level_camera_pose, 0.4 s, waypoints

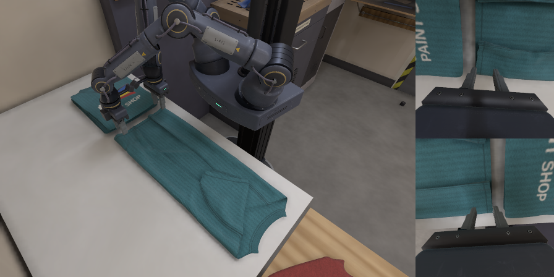R -210 691 812, 0 100 0, -74 0 68, 38. L -341 691 663, 0 100 0, 71 0 -70, 38. Base. Camera 756, 0 75 66, 100 0 0
R448673453500600500426500568038 L415673416500600500571500430038 B500500500

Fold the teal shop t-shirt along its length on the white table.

R448682452500600499427500568038 L414682416500600500572500431038
